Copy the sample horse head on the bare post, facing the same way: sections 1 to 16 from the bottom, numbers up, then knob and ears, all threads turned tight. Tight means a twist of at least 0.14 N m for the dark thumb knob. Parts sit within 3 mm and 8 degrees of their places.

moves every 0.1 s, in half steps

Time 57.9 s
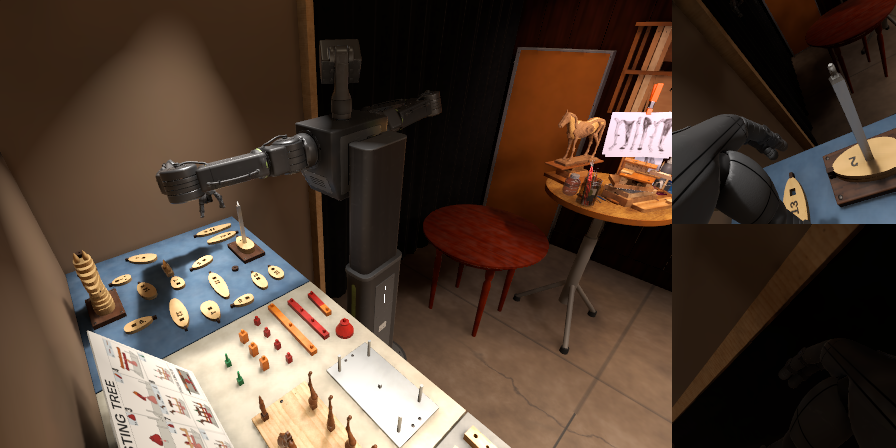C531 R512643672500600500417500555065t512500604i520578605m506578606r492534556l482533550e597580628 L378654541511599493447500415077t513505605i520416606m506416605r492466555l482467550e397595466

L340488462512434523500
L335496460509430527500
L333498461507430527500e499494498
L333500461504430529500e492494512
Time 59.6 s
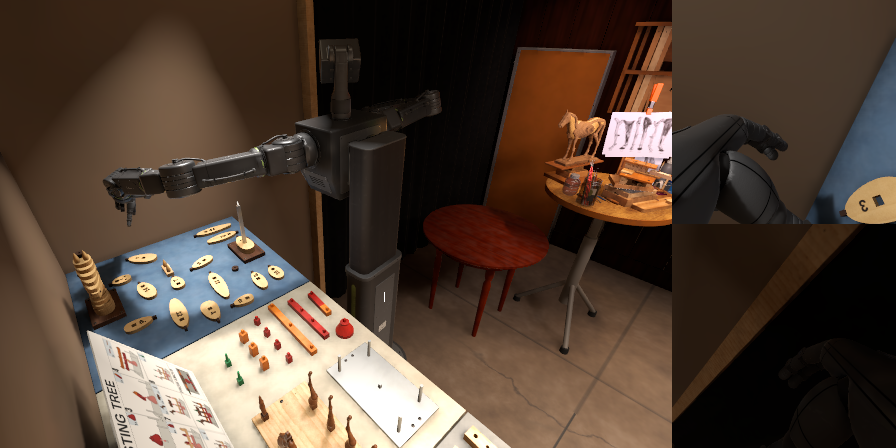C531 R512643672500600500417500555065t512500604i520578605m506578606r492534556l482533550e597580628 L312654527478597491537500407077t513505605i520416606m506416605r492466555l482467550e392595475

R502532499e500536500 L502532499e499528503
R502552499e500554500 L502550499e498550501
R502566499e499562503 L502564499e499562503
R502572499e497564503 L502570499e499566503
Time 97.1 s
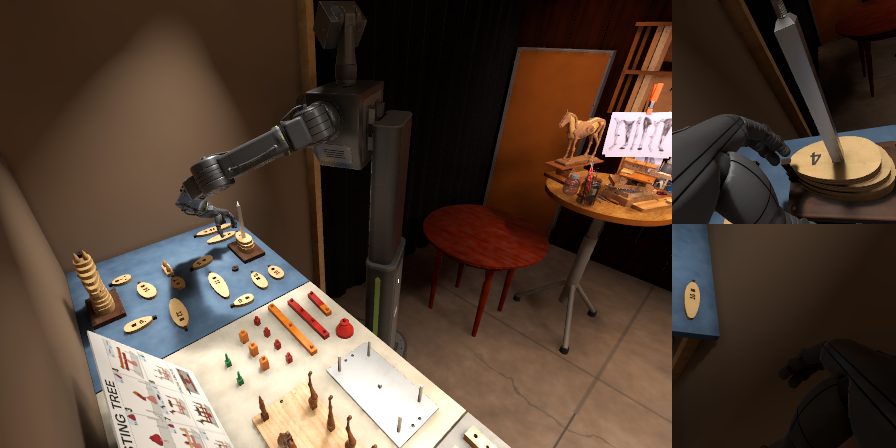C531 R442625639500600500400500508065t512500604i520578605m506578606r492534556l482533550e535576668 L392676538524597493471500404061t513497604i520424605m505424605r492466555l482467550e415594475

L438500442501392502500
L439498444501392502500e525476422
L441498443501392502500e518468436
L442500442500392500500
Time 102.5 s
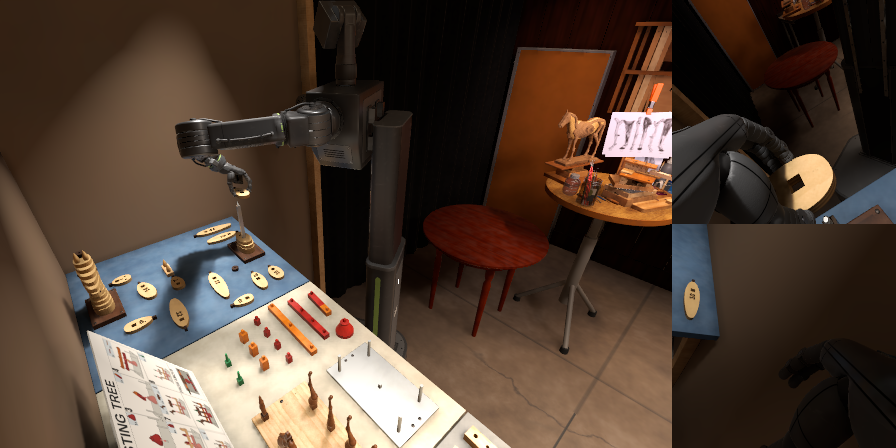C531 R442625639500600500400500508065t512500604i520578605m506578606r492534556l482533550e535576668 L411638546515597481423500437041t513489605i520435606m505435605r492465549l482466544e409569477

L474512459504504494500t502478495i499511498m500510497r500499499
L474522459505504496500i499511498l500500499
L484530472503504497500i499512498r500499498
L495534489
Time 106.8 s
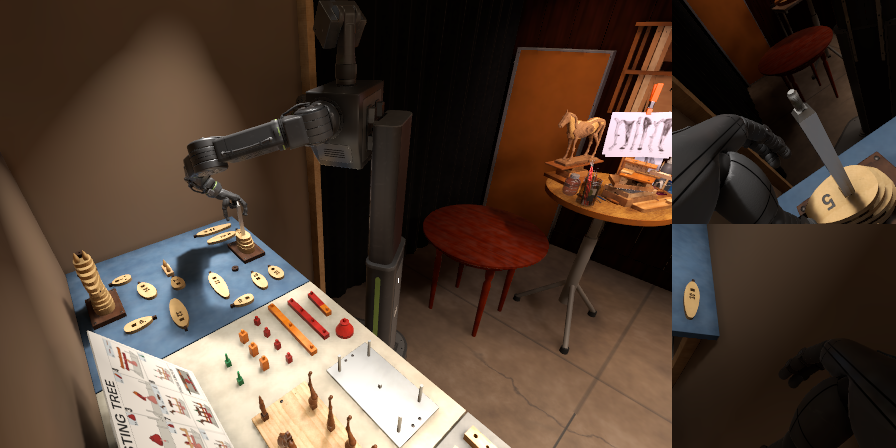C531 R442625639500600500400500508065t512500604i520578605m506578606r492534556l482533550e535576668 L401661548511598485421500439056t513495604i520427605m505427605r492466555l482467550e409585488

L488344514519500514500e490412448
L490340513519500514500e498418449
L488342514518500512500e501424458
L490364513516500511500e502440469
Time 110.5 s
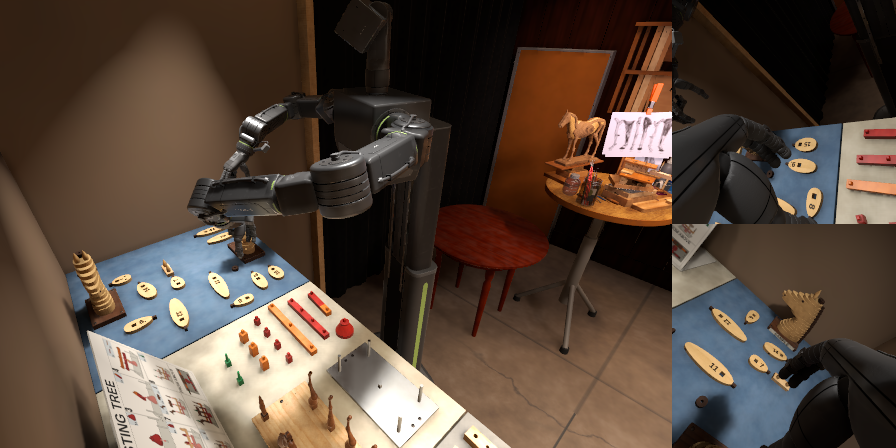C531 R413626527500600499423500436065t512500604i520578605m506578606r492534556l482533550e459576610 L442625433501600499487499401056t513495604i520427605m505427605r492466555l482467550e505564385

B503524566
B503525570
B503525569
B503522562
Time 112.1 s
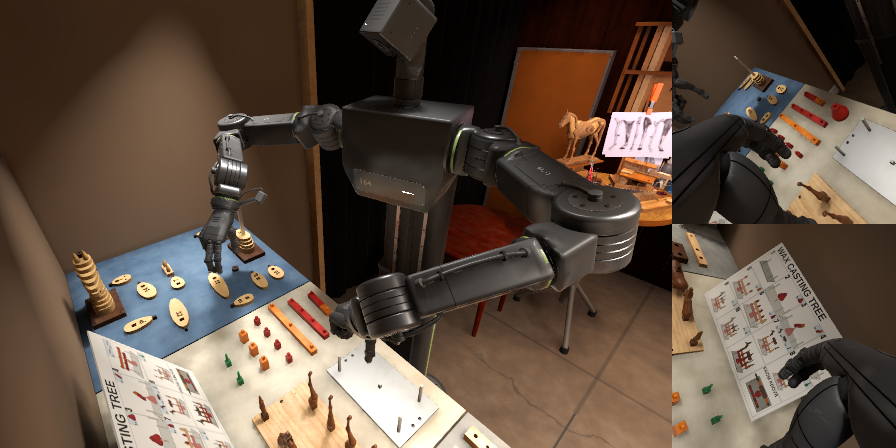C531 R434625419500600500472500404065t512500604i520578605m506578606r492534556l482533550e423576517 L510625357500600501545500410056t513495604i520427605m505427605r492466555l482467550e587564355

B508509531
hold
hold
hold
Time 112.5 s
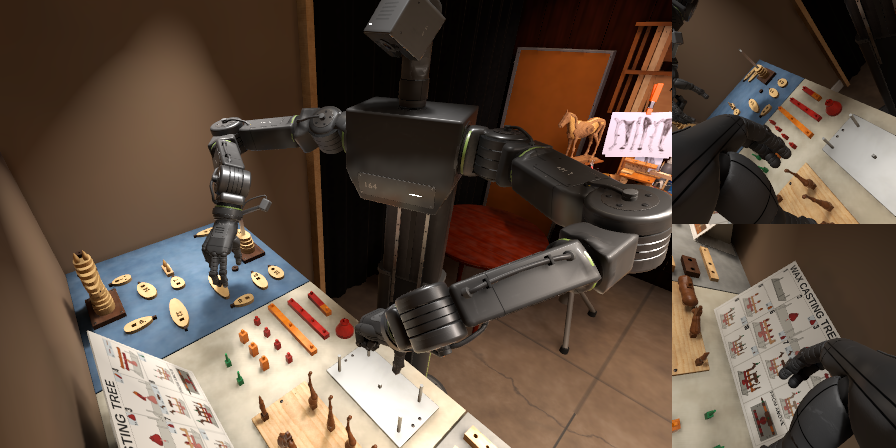C531 R437625410500600500477500403065t512500604i520578605m506578606r492534556l482533550e422576507 L517625353500600500549500413056t513495604i520427605m505427605r492466555l482467550e594564354

hold
hold
hold
hold
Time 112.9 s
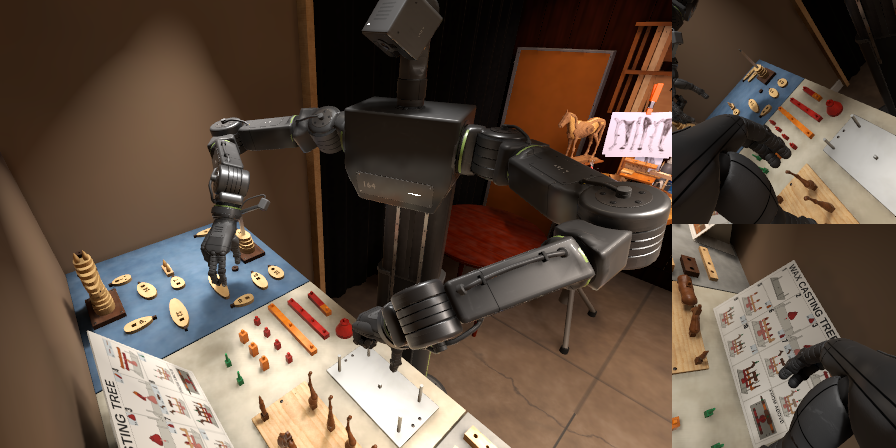C531 R437625411500600500477500403065t512500604i520578605m506578606r492534556l482533550e422576507 L517625354500600500549500413056t513495604i520427605m505427605r492466555l482467550e593564354

hold
hold
hold
R503504501 L503504501
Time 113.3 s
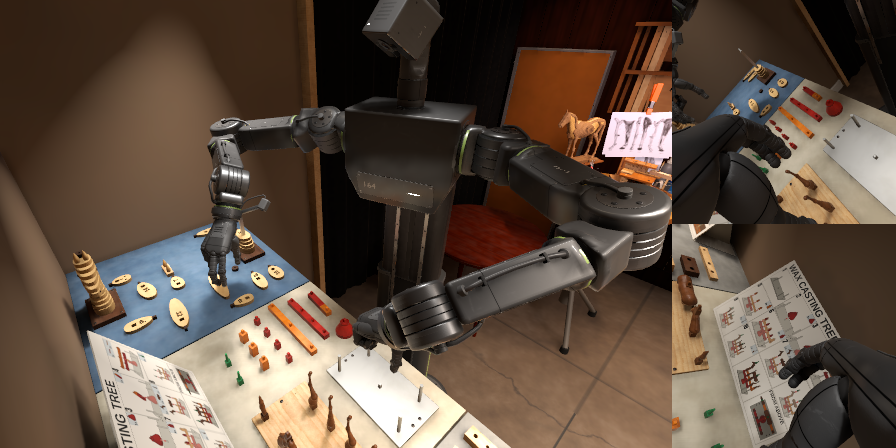C531 R437625411500600500477500403065t512500604i520578605m506578606r492534556l482533550e422576507 L517625354500600500549500413056t513495604i520427605m505427605r492466555l482467550e594564354

R503516501e498518496 L503516501e496518500
R503532501e498536496 L503534501e497536499
R503550501e499556498 L503550501e497554499
R503564501e501566497 L501564502e497564499
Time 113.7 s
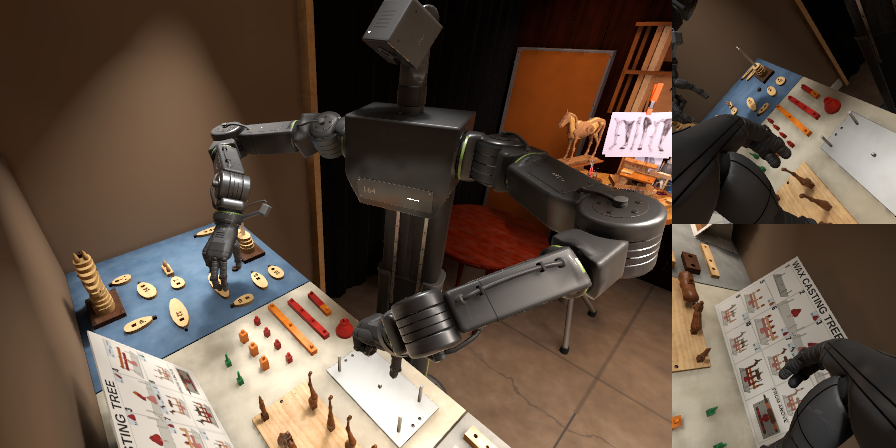C531 R437630411500600500477500403065t512500604i520578605m506578606r492534556l482533550e422580507 L517630354500600500549500413056t513495604i520427605m505427605r492466555l482467550e593569354

R503564501e500560496 L501564502e496560500
R501560502e501556497 L503562501e496558500
R503548501e499548498 L503548501e497548499
R503544503e499546498 L503544503e498546501
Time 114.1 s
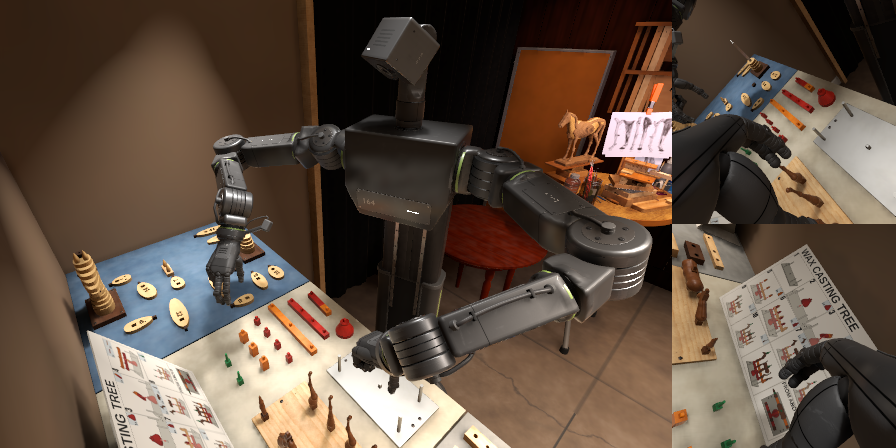C531 R437640411500600500477500403065t512500604i520578605m506578606r492534556l482533550e422590507 L517640354501600500549500413056t513495604i520427605m505427605r492466555l482467550e593578354

R503546501e498550496 L503546503e497550499
R503552501e499556498 L503552503e497556499
R503548501e499554498 L503548501e497552499
R503536501e499548498 L503536501e498544501
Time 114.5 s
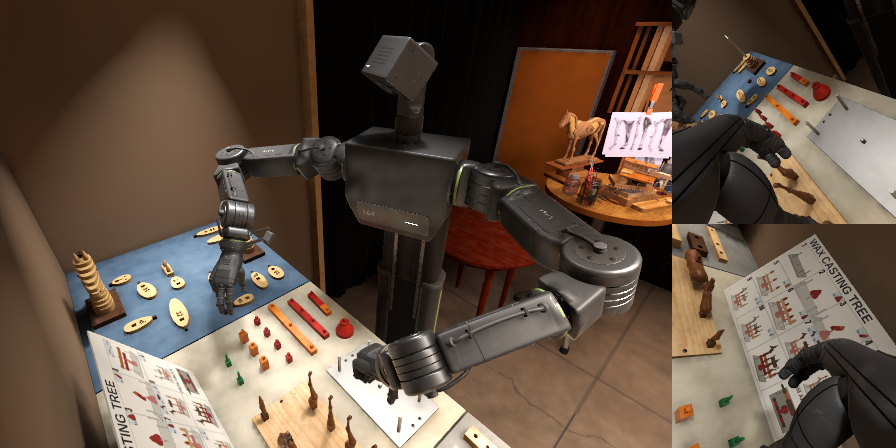C531 R437648411500600500477500403065t512500604i520578605m506578606r492534556l482533550e422598506 L517648354500600500549500413056t513495604i520427605m505427605r492466555l482467550e593586354

Re499532498
hold
hold
hold
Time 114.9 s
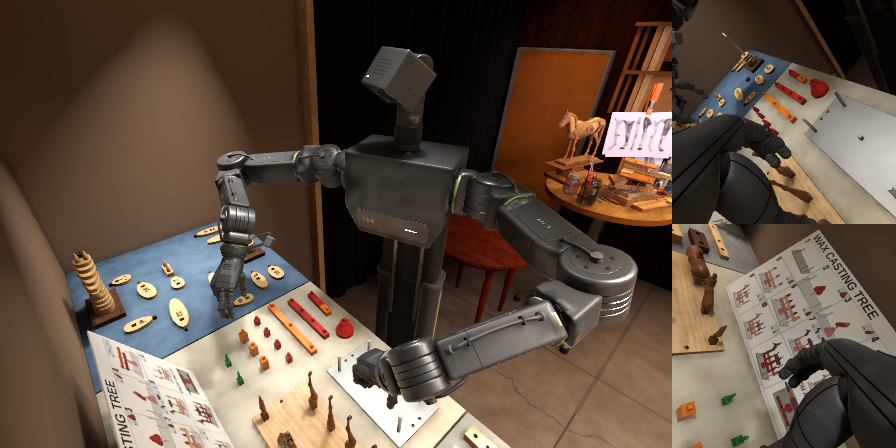C531 R437650411500600500477500403065t512500604i520578605m506578606r492534556l482533550e422601507 L517650354500600500549500413056t513495604i520427605m505427605r492466555l482467550e594589354

hold
R468500512499520498500
R430500526498542496500
R386498543497570493500
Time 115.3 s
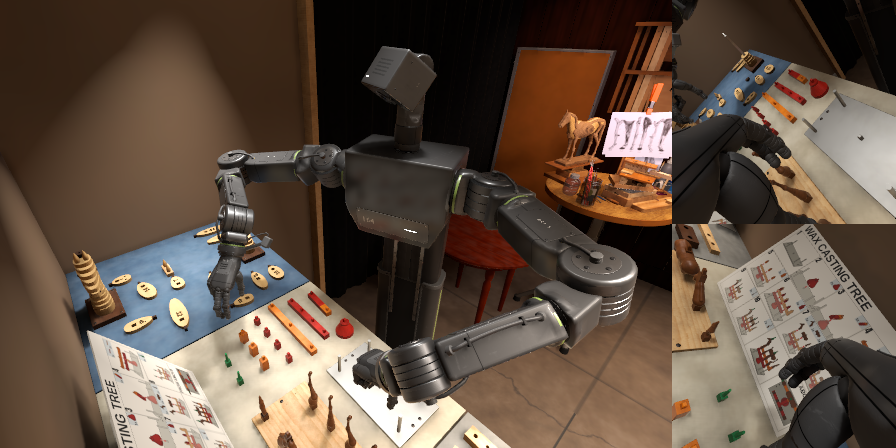C531 R433650412501600500469500405065t512500604i520578605m506578606r492534556l482533550e422600508 L517650354500600500549500413056t513495604i520427605m505427605r492466555l482467550e594589354

R355498554496588491500 L501498502
R336498560493600490500
R327498564492606492500
R325500565489608496500
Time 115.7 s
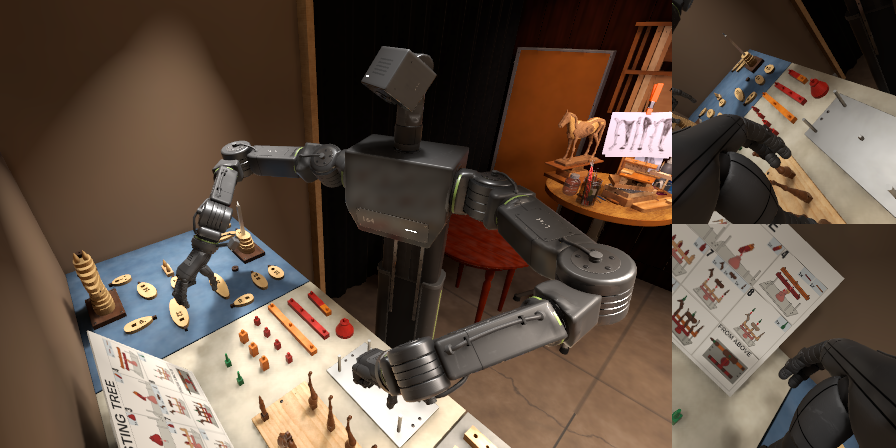C531 R408650421506600495426501433065t512500604i520578605m506578606r492534556l482533550e424595514 L517650354500600500549500413056t513495604i520427605m505427605r492466555l482467550e593589354

R327500564489610496500
R327500564488608498500
R332506564489608500500
R341532560488602503500
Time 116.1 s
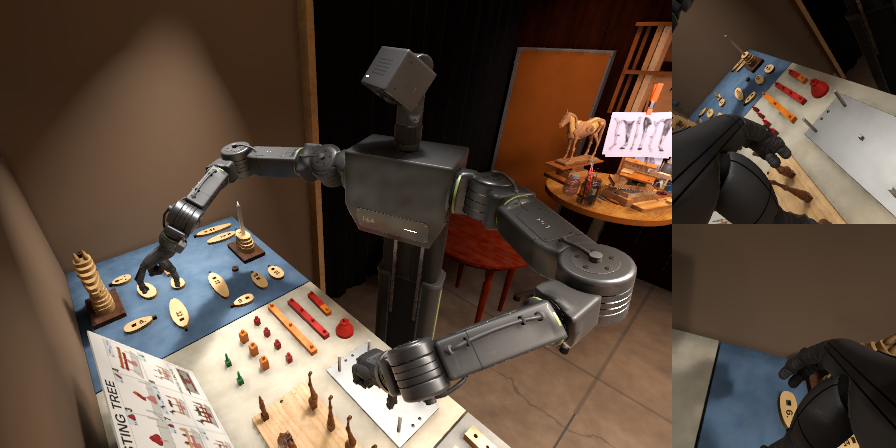C531 R380651430503599486401501486065t512500604i520578605m506578606r492534556l482533550e423597512 L517650354500600500549500413056t513495604i520427605m505427605r492466555l482467550e593589354

R354566554491594504500
R375604548491582504500e488568427 L503500501
R394632542493570505500e491574414
R414652533496558506500
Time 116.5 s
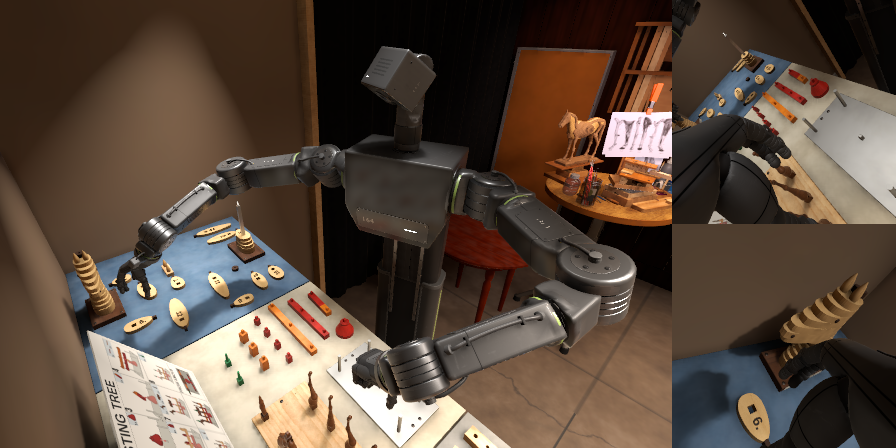C531 R357665438495598481406502534065t512500604i520578605m506578606r492534556l482533550e422606502 L516650354500600500549500413056t513495604i520427605m505427605r492466555l482467550e594589354

R433658527496546506500
R458646518498532505500
R479620511
R493576505502508504500
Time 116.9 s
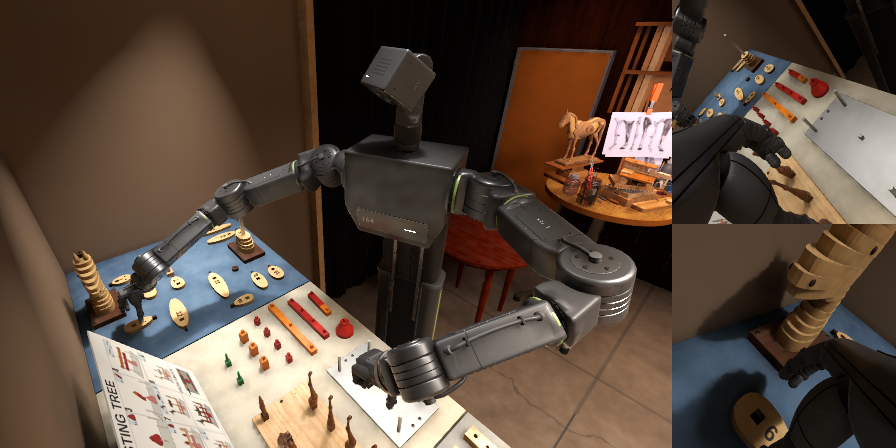C531 R347688441489598481415501553065t512500604i520578605m506578606r492534556l482533550e423619488 L516650354500600500549500413056t513495604i520427605m505427605r492466555l482467550e594589354

R501538502
hold
R504502500
hold
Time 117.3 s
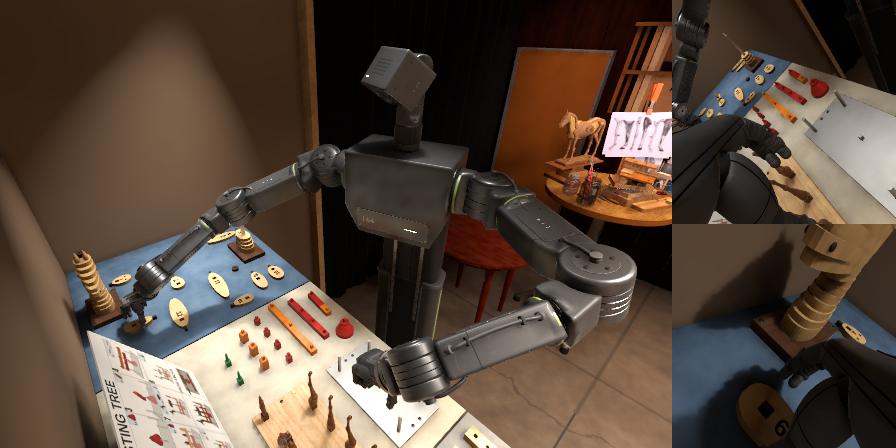C531 R347693442488598481416500554065t512500604i520578605m506578606r492534556l482533550e424622485 L517650354500600500549500413056t513495604i520427605m505427605r492466555l482467550e594589354

hold
hold
hold
R504496500
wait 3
R503514503502502504500t500505500i500496500m500498499
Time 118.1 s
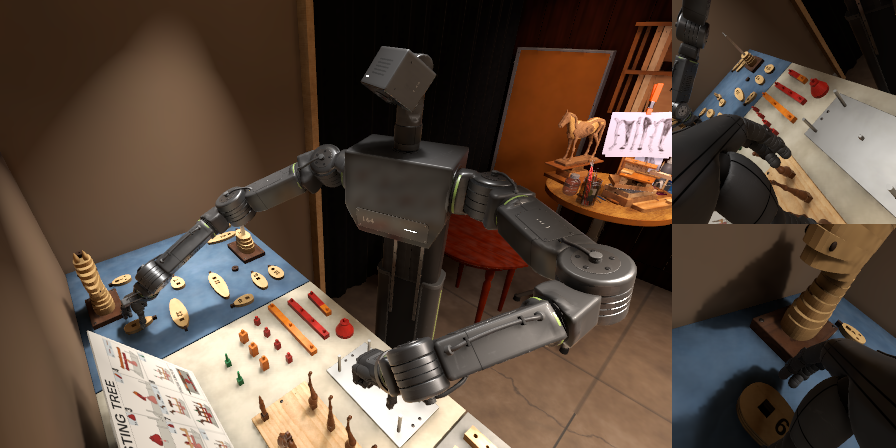C531 R347693441488598482416500554065t512500604i520578605m506578606r492534556l482533550e424622485 L517650354500600500549500413056t513495604i520427605m505427605r492466555l482467550e594589354

R504526505502502506500t500510500i500491500m500492499
R504528505502502506500t500514500i500487500m500488500
Rt500513500i500487500m500488500
Rt500512500i500488500m500488500
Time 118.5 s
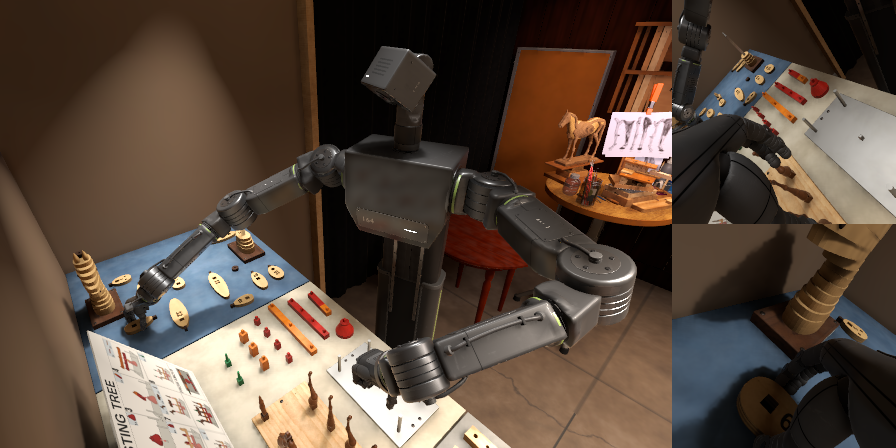C531 R347697442486597483417498555043t512512604i520567605m506567605r492534556l482533550e425624483 L516650354500600500549500413056t513495604i520427605m505427605r492466555l482467550e594589354

R503498501501500502500t500499500i500499500m500491500
Rt501507499i499496499m500499499r500500499l500500499
Rt502517497i499492498m499497498r500500497l500500498
Rt502524495i499490498m499495497
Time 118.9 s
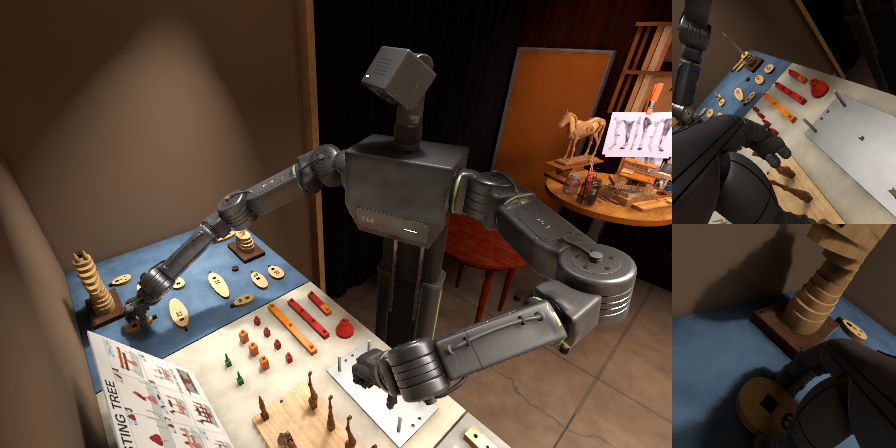C531 R347697442485597483417497555040t512512604i520566605m505563605r492534555l482533549e425624483 L517650354500600500549500413056t513495604i520427605m505427605r492466555l482467550e594589354

Rm500493498l501500498
Rt502523495i499486498m500490498r500500498l501500498
Rt502522495r500500498
Rr500500498l500500498
Rr500500498l500500498
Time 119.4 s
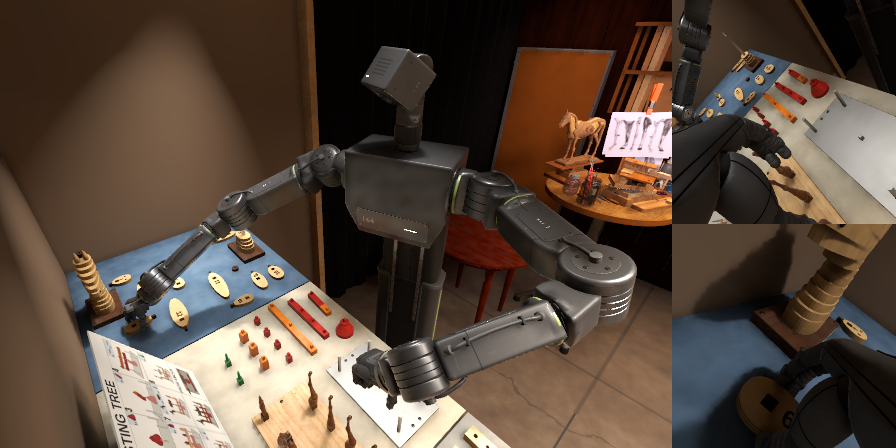C531 R347697442485597483417497555038t512514604i521566605m505563605r492534551l483533546e425624483 L517650354500600500549500413056t513495604i520427605m505427605r492466555l482467550e594589354

R505484502t502519496i498489498m500493498r500500498
R505460502497500497500t502516498i498490499m500494499r500500498l500500498
R518430507496490495500t502514498i499491499m500495499r500500498
R543406514496474495500t502512498i499492499m500496499r500501498l500501499
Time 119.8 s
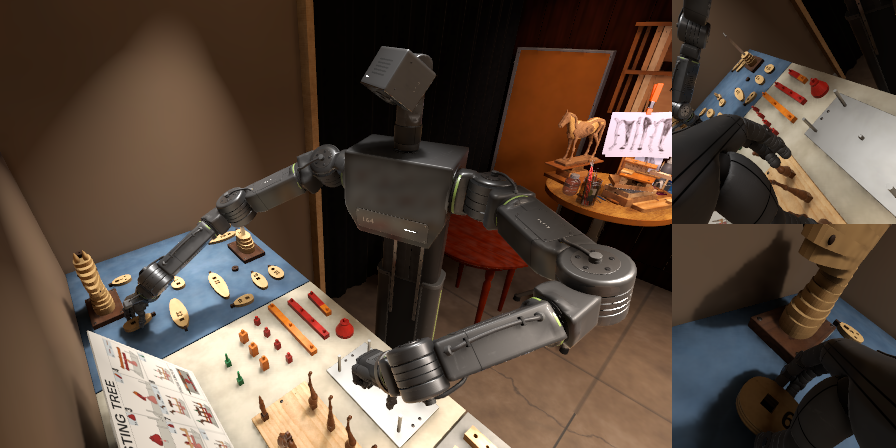C531 R347693442486597482416498555039t512513604i520566605m505563605r492534549l482533544e424622487 L516650354501600500549500413056t513495604i520427605m505427605r492466555l482467550e594589354

R573388523498456496500t501511498i499493499m500497499
R595374529499442498500
R611366530501434497500t501510499r499501499l500501499
R618364532501428497500
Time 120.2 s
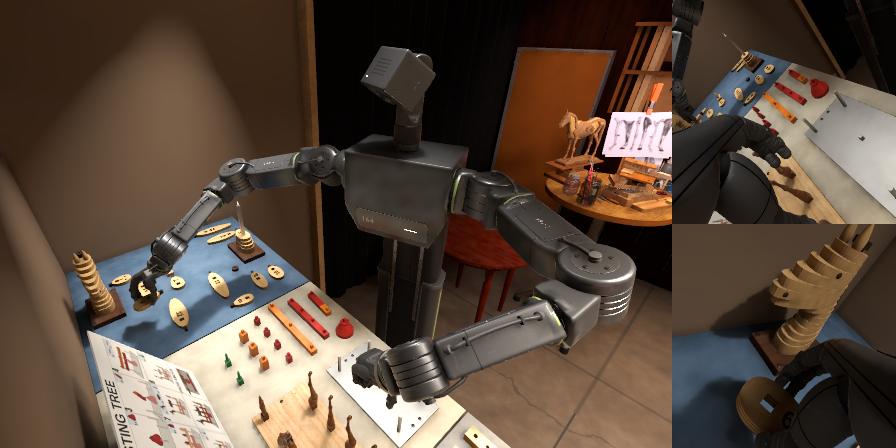C531 R360674446492597478405499530039t512513604i520566605m506563605r492535548l482534543e423605509 L516650354501600500549500413056t513495604i520427605m505427605r492466555l482467550e594589354

R620364531501428497500t501509499m500497499e543348610
R621366533500426496500i500494499r500501500e560350598
R622368535500426496500m500498500e576358589
R624370536500424496500
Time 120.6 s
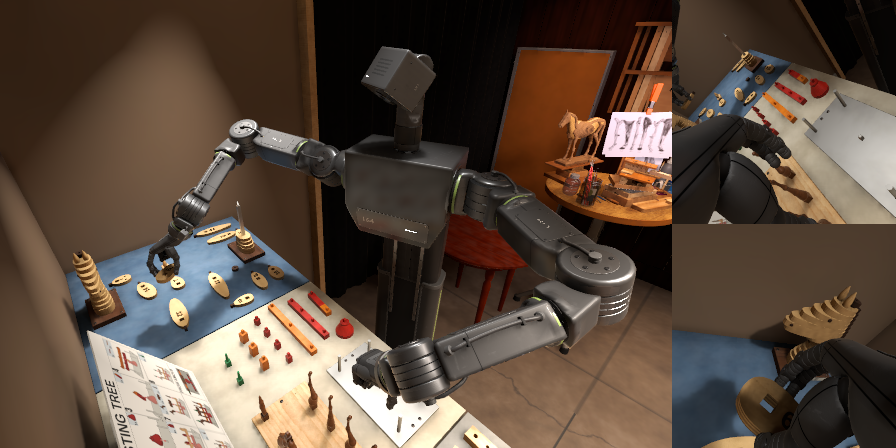C531 R379653451501598478400499490039t512513604i520566605m506563605r492536547l482535543e432580526 L517650354501600500549500413056t513495604i520427605m505427605r492466555l482467550e593590354

R624376534499424498500t501509499
R623384532499424498500l500500501
R617396530499428498500e603396541
R612410528499430498500e595444548
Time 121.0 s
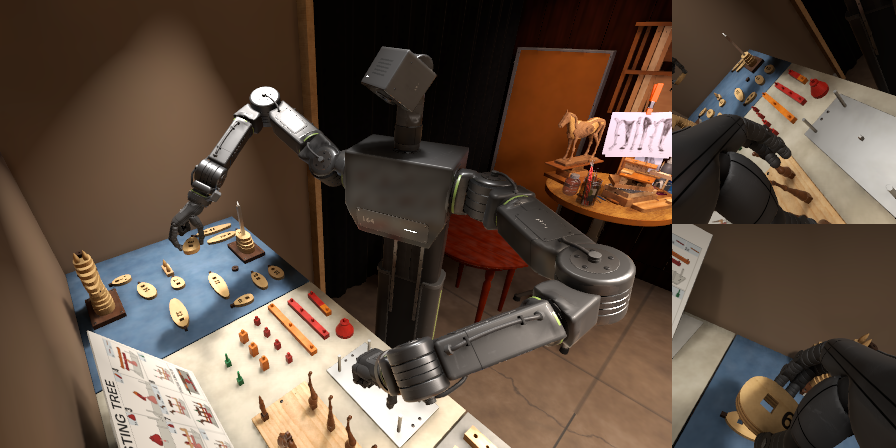C531 R398634457510598481413500451039t512513604i520566605m506564605r492536547l482535543e448559536 L517650354501600500549500413056t513495604i520427605m505427605r492466555l482467550e593590354

R606432524497434499500
R599456523497436499500
R580478520497448497500
R551490513
